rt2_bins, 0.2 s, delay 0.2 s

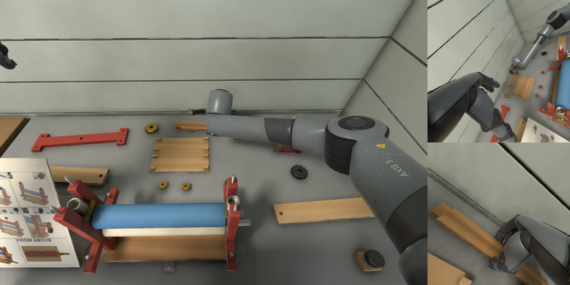R 703 -5 16, 0 0 -100, 100 -3 0, 36, tips 16 17 123, 26 69 124, 6 69 124, -15 69 121. L 369 349 445, 1 -1 -100, -82 57 -1, 96, tips 17 13 122, 29 -106 123, 6 -107 125, -18 -107 121. Base. Head 0 50. Camera 125 0 600, 64 0 -77, 0 -100 0

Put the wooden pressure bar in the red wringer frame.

0 128 128 138 128 128 128 198 128 128 128 128 128 128 128 128 128 128 128 128 128 128 128 128 128 128 0 128 128 128 128 128 128 128 128 128 128 128 128 128 128 128 128 128
